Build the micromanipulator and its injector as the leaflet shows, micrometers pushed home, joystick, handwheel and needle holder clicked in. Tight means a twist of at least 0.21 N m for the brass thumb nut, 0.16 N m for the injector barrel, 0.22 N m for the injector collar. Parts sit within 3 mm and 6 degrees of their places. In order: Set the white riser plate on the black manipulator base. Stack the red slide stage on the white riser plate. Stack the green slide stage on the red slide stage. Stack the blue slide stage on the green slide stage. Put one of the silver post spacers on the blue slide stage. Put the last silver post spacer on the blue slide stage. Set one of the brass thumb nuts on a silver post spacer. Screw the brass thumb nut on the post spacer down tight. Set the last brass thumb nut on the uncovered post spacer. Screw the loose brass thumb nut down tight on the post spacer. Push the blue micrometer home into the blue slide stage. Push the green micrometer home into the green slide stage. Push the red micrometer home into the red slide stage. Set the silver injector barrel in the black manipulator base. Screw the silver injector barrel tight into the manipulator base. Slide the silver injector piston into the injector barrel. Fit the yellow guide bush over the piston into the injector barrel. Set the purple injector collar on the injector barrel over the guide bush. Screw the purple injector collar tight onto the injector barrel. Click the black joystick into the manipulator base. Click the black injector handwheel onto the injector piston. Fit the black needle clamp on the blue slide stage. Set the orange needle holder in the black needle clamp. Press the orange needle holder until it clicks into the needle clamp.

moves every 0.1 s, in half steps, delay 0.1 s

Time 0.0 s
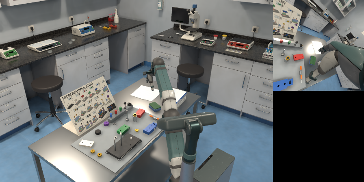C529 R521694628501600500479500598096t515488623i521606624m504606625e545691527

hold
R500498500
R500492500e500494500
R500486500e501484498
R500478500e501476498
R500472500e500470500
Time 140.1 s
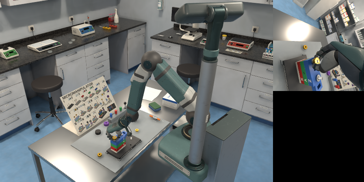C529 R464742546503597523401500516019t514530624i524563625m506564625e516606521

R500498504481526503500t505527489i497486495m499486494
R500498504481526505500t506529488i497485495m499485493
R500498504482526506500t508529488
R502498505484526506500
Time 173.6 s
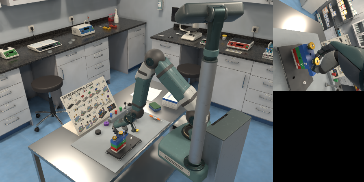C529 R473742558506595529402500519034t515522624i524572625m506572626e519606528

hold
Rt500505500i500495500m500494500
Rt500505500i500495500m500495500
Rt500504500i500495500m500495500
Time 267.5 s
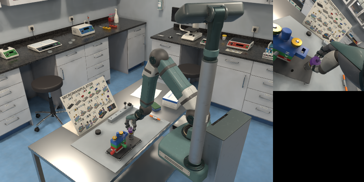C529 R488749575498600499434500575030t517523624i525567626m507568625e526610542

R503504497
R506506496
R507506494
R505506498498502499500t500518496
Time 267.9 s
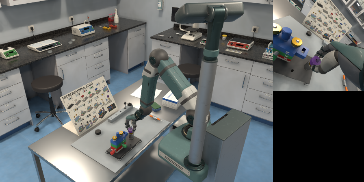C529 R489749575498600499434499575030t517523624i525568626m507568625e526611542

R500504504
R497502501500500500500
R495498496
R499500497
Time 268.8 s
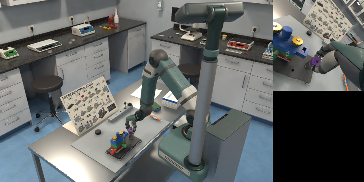C529 R489750575498600498434500575031t516522624i525567625m507568625e525611543

R500504500
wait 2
Rt501510498i499495499m500496499
Rt500501500i500500501m500499500
Rt500498500i500502500m500502500
Rt500496500i500504500m500504500
Rt500490500i500512499m500512500
Rt500478499i499524499m500524499
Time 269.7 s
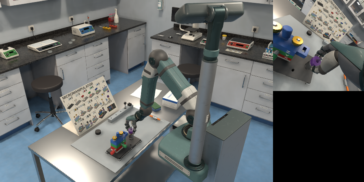C529 R489750575498600498434500575047t516515625i525576626m507577626e525612543

R500500500t500484500i499520500m500519500
Ri499511500
Rm500502500
hold
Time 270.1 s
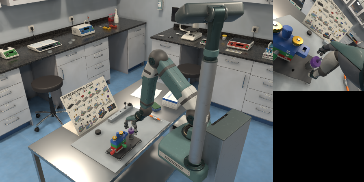C529 R489750575498600498434500575076t515501624i524592626m507592625e525612543

R493498506501498498500
R484496517503494497500
R463496517504488495500
R440500503502486496500
R433500509500490500500
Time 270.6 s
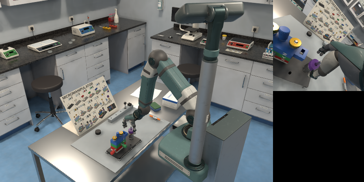C529 R483750578500600500429500571077t515500624i524592626m507592625e523613542

R446498536502498501500t500504500
R478498558502506501500t498506501
R520500565500512500500
R552502542500514500500t492504500
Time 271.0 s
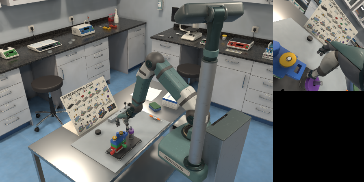C529 R476750587500600500431500572072t521505625i524592626m507592625e523615545

R568502505500512500500t492499499
R553500466502504501500t496496499
R522502438502494501500t498493499
R485502437500486500500t502492500
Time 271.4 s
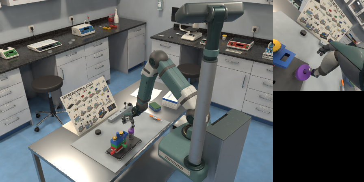C529 R486750585499600500434499575069t509508624i524592626m507592625e525613545

R449500457500486500500t508493500
R437500495500490500500t510499501
R446500536500498500500t509503501
R479500561500506500500t504505501
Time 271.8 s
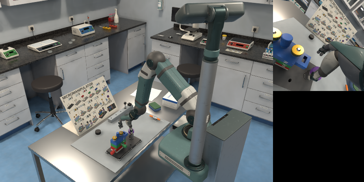C529 R477750579500600500427500569081t517496624i524592626m507592625e521615542

R518500564500514500500t499507501
R550500541500514500500t494506501
R566500504500510500500t492501500
R553502466t491497499
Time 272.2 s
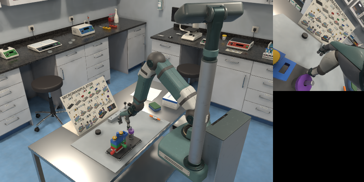C529 R483750589500600500434500575065t520512625i524592626m507592625e525615546

R525504437500494500500t492490499
R487504434501486498500t498487499
R450502453500484500500t507488500
R437500491500490500500t511496501
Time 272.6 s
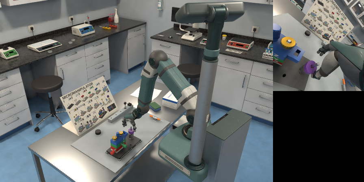C529 R482750577500600500428500570081t507496623i524592626m507592625e523613542

R444498535499498502500t510501501
R479500561499508502500t505505501
R520500565500514500500t500507501
R551500543500514500500t495507501
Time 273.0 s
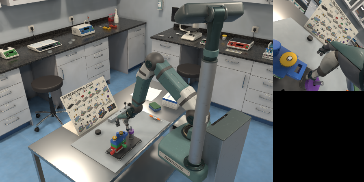C529 R475750585500600500430500571080t526497624i524592626m507592625e523616545

R568502505500510500500t492501500
R553502466502502501500t490496499
R524504434501492498500t491489499
R503504436501490498500t497486499
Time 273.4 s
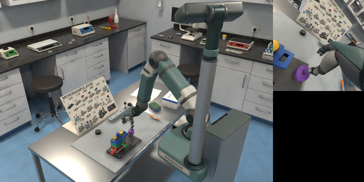C529 R486750583500600500433500574068t506509624i524592626m507592625e525614545

R496502464t506488499
R498500490t508495500
Rt504501501
Rt503503501
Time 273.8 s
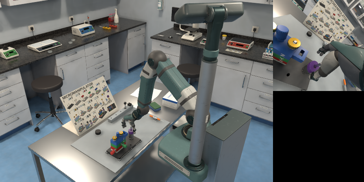C529 R485751579500600500431500572079t513498623i524592626m507592625e524613543

R486500487500496500500t501504501
R460500470500488500500
R442500482500488500500
R433498519
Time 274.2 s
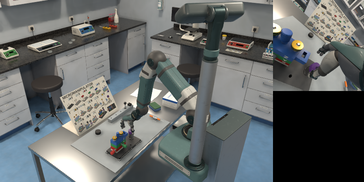C529 R480751575500600500427500568076t515501625i524592626m507592625e521614541

R470498561500506500500
R539500593500520500500
R583500570500524500500
R591502506500514500500t492496499
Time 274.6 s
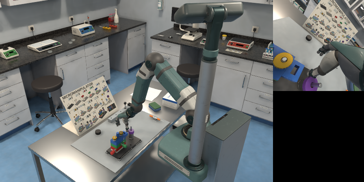C529 R482751590500600500434500575071t518506625i524592626m507592625e525616547

R539500443500496500500
R462500406500478500500t499499500
R417502430500476500500t501500500
R415500495500486500500
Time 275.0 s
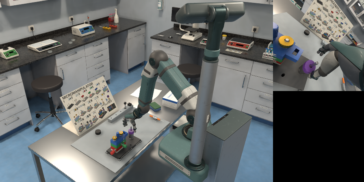C529 R479751576500600500427500569078t513499624i524592626m507592625e522614542

R465500557500504500500t503504501
R537500592500520500500t501501500
R581498569500524500500t499500500
R589500505500516500500t492496499
